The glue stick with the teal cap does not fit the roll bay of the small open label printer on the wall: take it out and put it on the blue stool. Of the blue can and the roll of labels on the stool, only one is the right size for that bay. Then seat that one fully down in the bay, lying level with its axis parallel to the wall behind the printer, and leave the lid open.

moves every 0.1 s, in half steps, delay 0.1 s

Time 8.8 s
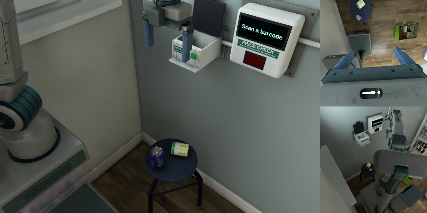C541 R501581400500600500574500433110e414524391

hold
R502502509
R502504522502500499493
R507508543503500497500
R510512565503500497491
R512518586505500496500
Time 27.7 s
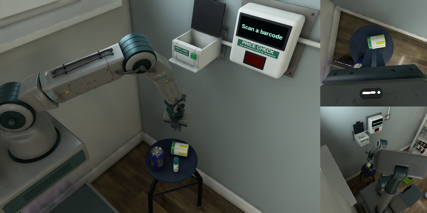C541 R515724466508597525595500468007e479592419

R499500498500500500504
R500502500500500500540
R501510502500500500540
R503524503500498500540
R507544505500496500540
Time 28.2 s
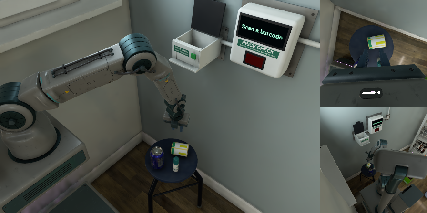C541 R515726466508597525595500468044e480594419

R511560507500494500540
R512578508500492500529
R513586510500492500500
R513582510500494500500
R512568508502494499500
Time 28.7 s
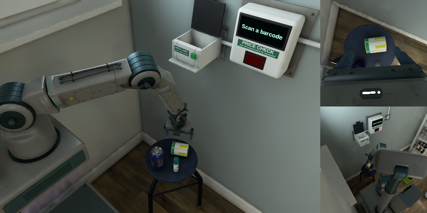C541 R518746468506597525597501474110e482614420

R508550506
R505534503
R503516503
hold
hold
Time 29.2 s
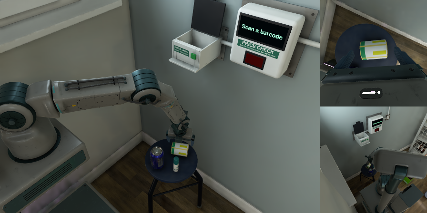C541 R520754469506596526597500476110e482623420

hold
R500512500
R500524500500498500497
R499538498
R499544498
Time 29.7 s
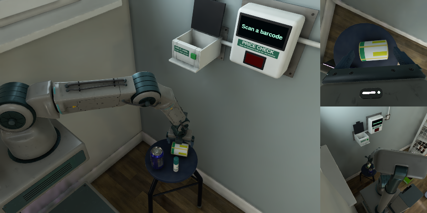C541 R520758469506596526597500477107e482628420

R499548498500502500500
R500546500
R500540500
R500530500499500498497
R498518501
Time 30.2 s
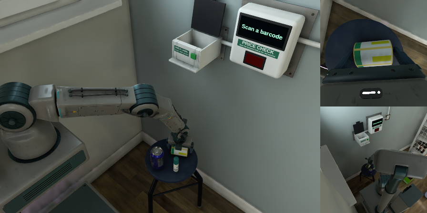C541 R519769469506597525597500476104e480639420

hold
hold
R502498499500500500493
hold
R502500499500500500493
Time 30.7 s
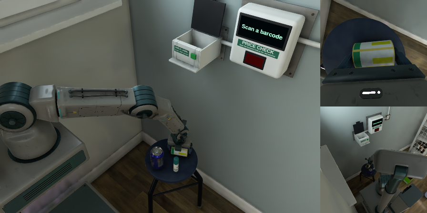C541 R519769469506597525597500476090e479640421

R500500500
R500500500500500500493
hold
R500500500500500500493
hold
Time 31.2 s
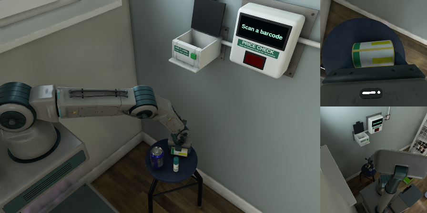C541 R519770469506597525597500476084e479640421

hold
R500500500500500500504
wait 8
R500486500
R500470500
R500442500
R496420498
R495400497500502500500
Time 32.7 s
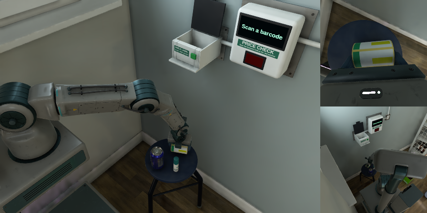C541 R519759469507597525597499476084e482628421

R492390494501504502500
R488388492501506502500
R485388489500510500500
R483388488498512501500
R481388487498512501500
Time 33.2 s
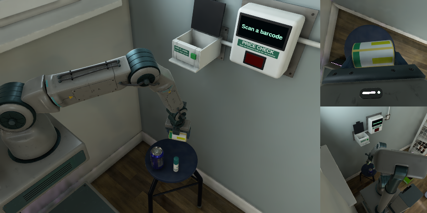C541 R516728466508597525595500468084e481598419

R481390487500510500500
R481390487500510500500
R483390488500510500500
R483388488498512501500
R484388490500512503500
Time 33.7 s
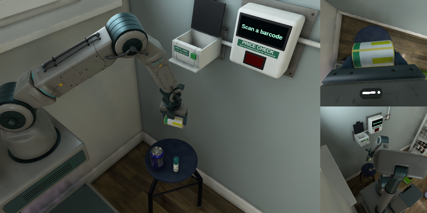C541 R511703463511597523592499460084e471571416

R485388492501510502500
R486390493500510500500
R488388495500512500500
R490388498500512500500
R492388496500512500500
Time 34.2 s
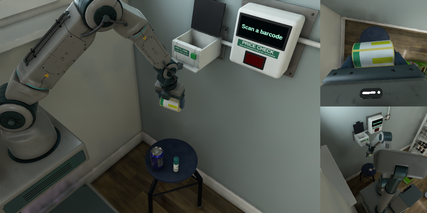C541 R508674461513597523587500450084e456550411

R493388498500510500500
R493388501500510500500
R496388501500510500500
R498388501500512500500
R498388501500512500500
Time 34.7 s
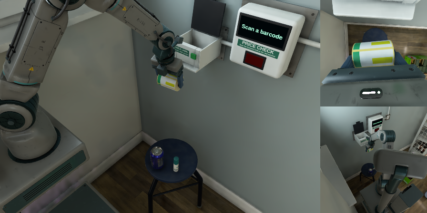C541 R507645461515597521582500442084e440536407

R498386504500512500500
R499388506501512502500
R505390512501512502500
R520400527500510500500
R537414545500510500500
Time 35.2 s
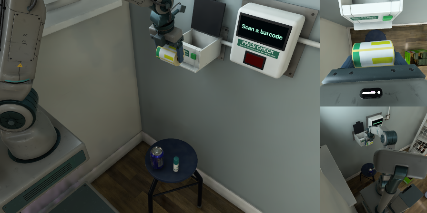C541 R509614465517597519574500433084e429531406

R555444563
R570472575
R576496582
R576508582
R568510576
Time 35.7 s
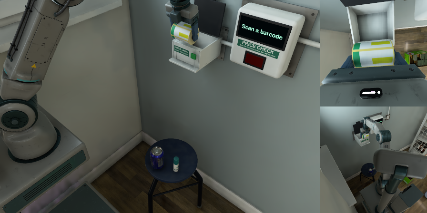C541 R525610483517597519573500432084e445543419

R559508565
R545506548
R531504531
R516500516
hold
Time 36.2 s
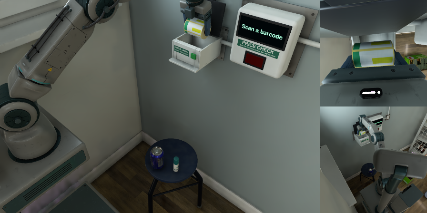C541 R535612494517597519573500432084e455557429

hold
hold
hold
R499510498
R499524498
R500538497
